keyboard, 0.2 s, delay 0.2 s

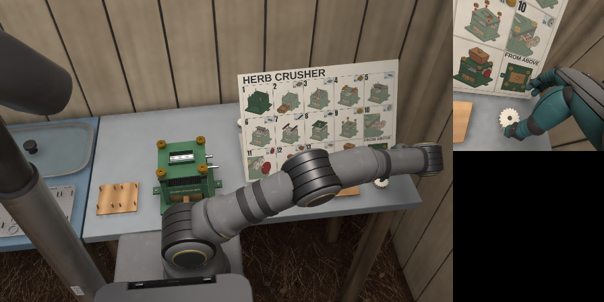R 375 881 705, -25 96 12, 44 0 90, 63, tips 13 2 105, 18 77 106, 3 77 105. Base. Camera 956, -4 75 66, 100 5 0

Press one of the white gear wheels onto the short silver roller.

> a1 f22 w1 x11 thumb 0 2 0 index 0 -1 0 middle 0 -3 0
